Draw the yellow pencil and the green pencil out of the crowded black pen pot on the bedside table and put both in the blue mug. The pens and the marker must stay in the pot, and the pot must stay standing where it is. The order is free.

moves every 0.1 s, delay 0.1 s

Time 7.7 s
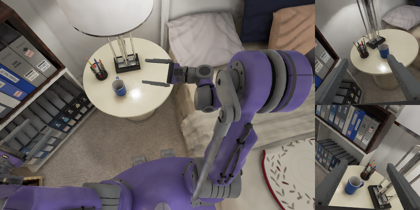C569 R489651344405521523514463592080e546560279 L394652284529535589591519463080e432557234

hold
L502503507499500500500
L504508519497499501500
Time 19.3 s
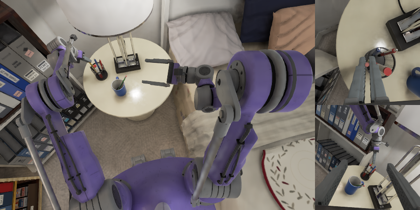C569 R489651344405521523514463592080e546560279 L399711400517592535598487488006e428607295

L497462492507500499500
L496453488511500499500
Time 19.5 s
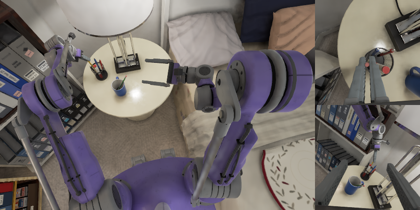C569 R489651344405521523514463592080e546560279 L398704399517591538598487487006e429600291

L496449485513500498500
L496449483514500498500
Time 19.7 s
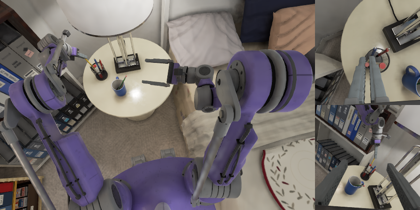C569 R489651344405521523514463592080e546560279 L397693396518587546598487486006e429589286

L503452482512500498500
L512459480509501498500
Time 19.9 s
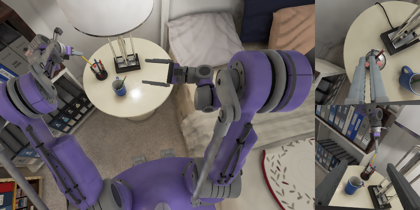C569 R489651344405521523514463592080e546560279 L397682392519581555598487485006e431580279

L527475476506501499500
L538492471503501500500
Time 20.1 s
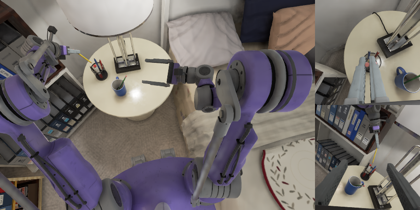C569 R489651344405521523514463592080e546560279 L399675389520578559598487484006e433577276

L543500468502501500500
L543501468503501500500
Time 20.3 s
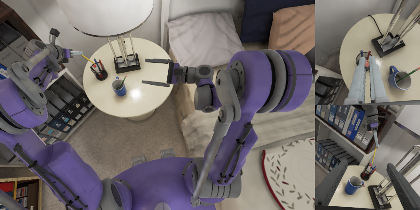C569 R489651344405521523514463592080e546560279 L410673381520576561598488483006e439568268

L544501467503502500500
L543503468502502499500
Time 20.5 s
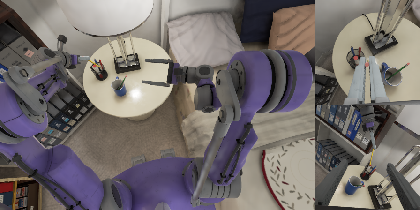C569 R489651344405521523514463592080e546560279 L419673374520575563598489482006e444564264

L541510470502501499500
L535518474
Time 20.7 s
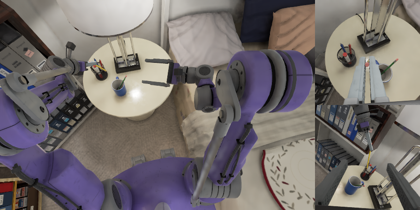C569 R489651344405521523514463592080e546560279 L428674367522574564597488480006e447562261

L522522483501501500500
L510522493
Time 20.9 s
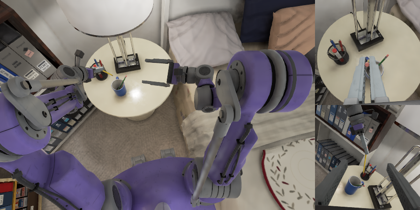C569 R489651344405521523514463592080e546560279 L435679362522573565597489480006e447562262

L503515498
hold
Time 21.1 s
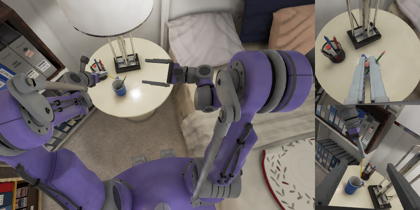C569 R489651344405521523514463592080e546560279 L437683361522572565597489480006e446564264

hold
hold
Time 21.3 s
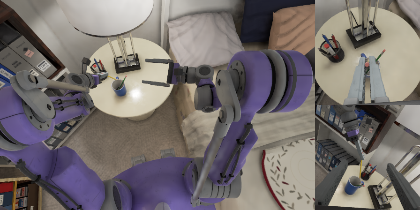C569 R489651344405521523514463592080e546560279 L437684360522573565597489479006e446564265

L500513504497500501500
L501526508494500501500
